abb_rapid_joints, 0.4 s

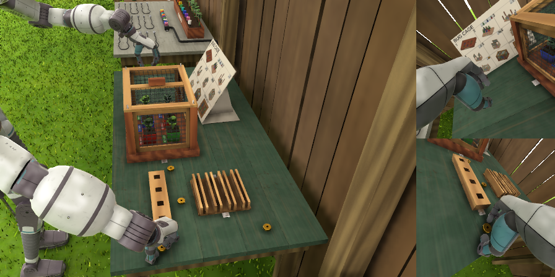R joints 58 65 -84 53 143 -45 -90, 607 -657 1, 1 1 -100, 72 70 1, 23, tips 24 28 133, 25 89 135, 8 54 93. L joints 28 57 -28 110 39 -65 35, 640 374 175, 1 0 -100, -100 0 -1, 34, tips 21 -31 153, 34 -85 155, 9 -85 155. Torso joints 564. Base. Camera 570 -1377 939, 18 79 -58, 98 -20 3
T_ROB_R: MoveAbsJ [57.8,64.7,-84.0,52.9,143.2,-45.0,-90.2], vmax, fine, tool0;
T_ROB_R: g_MoveTo 23.3;
T_ROB_R: Set_thumb [24.2,27.6,133.3];
T_ROB_R: Set_index [25.2,88.6,135.3];
T_ROB_R: Set_middle [8.4,54.1,93.3];
T_ROB_L: MoveAbsJ [28.0,56.7,-28.4,109.5,38.6,-64.5,35.4], vmax, fine, tool0;
T_ROB_L: g_MoveTo 34.2;
T_ROB_L: Set_thumb [21.5,-30.6,153.2];
T_ROB_L: Set_index [34.1,-85.0,155.0];
T_ROB_L: Set_middle [9.3,-85.3,154.7];
Set_torso [564.3];
Set_base [0.0,0.0,0.0];

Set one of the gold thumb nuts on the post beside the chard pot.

T_ROB_R: MoveAbsJ [57.9,64.8,-84.0,53.1,143.1,-45.0,-90.1], vmax, fine, tool0;
T_ROB_R: g_MoveTo 14.6;
T_ROB_R: Set_thumb [24.3,32.8,133.4];
T_ROB_R: Set_index [26.3,80.5,135.3];
T_ROB_R: Set_middle [8.2,54.6,93.7];
T_ROB_L: MoveAbsJ [28.0,56.8,-28.3,109.6,38.5,-64.5,35.5], vmax, fine, tool0;
T_ROB_L: g_MoveTo 34.4;
T_ROB_L: Set_thumb [21.8,-30.8,153.2];
T_ROB_L: Set_middle [9.3,-85.5,154.8];
Set_base [0.1,0.0,0.0];
